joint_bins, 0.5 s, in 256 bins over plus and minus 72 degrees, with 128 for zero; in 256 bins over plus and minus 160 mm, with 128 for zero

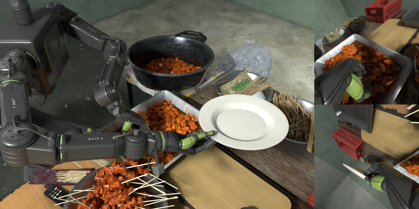R joints 87 68 -98 82 -13 7 -84, 674 -399 300, 83 36 43, 43 8 -90, 5, tips 16 62 119, 21 80 126, 4 83 125, -13 81 123, -28 87 110. L joints 69 -19 -90 73 36 -87 121, 427 -240 67, -2 -34 -94, -92 -35 14, 11, tips 18 -29 107, 18 -65 108, 6 -43 74, -10 -40 66, -21 -39 60. Torso joints 234. Camera 553 -959 906, -4 74 -67, 100 4 -2

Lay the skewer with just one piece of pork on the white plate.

128 128 128 128 128 128 128 0 128 128 128 128 128 128 128 128 128 128 128 128 128 128 128 123 127 125 123 123 129 134 28 128 128 128 128 128 128 128 128 128 128 128 128 128 128 128 128
